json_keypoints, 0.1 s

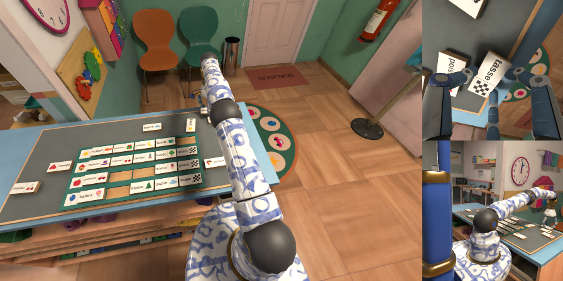R 713 24 30, 0 1 -100, 99 -13 0, 48, tips 0 -36 147, 25 17 145, -25 17 145. Base. Camera 14 138 663, 61 -11 -79, -18 -98 0
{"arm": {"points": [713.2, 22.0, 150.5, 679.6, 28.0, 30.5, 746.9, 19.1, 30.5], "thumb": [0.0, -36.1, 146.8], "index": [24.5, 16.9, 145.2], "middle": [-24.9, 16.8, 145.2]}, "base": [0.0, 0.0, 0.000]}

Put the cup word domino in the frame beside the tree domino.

{"arm": {"points": [712.8, 22.2, 162.7, 686.6, 27.1, 42.8, 739.2, 20.2, 42.7], "thumb": [0.0, -22.0, 142.6], "index": [19.5, 6.9, 142.1], "middle": [-19.4, 7.5, 142.3]}, "base": [0.0, -0.1, 0.000]}
